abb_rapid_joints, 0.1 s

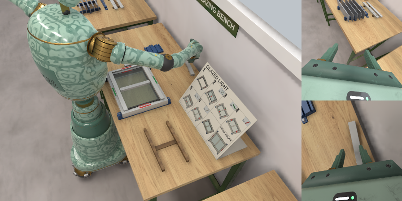R joints 62 44 -63 50 -105 71 -76, 602 -381 911, 30 36 -88, 77 -64 0, 44. L joints 33 106 -79 135 2 -61 -44, 341 506 1005, 74 35 -58, 42 -91 -1, 80. Torso joints 401. Base. Camera -552 -998 2017, 50 41 -76, 63 -78 0
T_ROB_R: MoveAbsJ [62.0,44.3,-63.0,50.0,-105.3,71.2,-76.2], vmax, fine, tool0;
T_ROB_R: g_MoveTo 43.7;
T_ROB_L: MoveAbsJ [33.2,105.9,-79.2,135.2,2.4,-60.5,-43.6], vmax, fine, tool0;
T_ROB_L: g_MoveTo 80.1;
Set_torso [400.6];
Set_base [0.0,0.0,0.0];

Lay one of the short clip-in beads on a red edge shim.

T_ROB_R: MoveAbsJ [62.4,43.3,-63.1,48.4,-105.2,71.5,-77.5], vmax, fine, tool0;
T_ROB_R: g_MoveTo 67.7;
T_ROB_L: MoveAbsJ [33.2,105.9,-79.2,135.1,2.5,-60.5,-43.7], vmax, fine, tool0;
Set_base [-0.1,0.1,0.0];
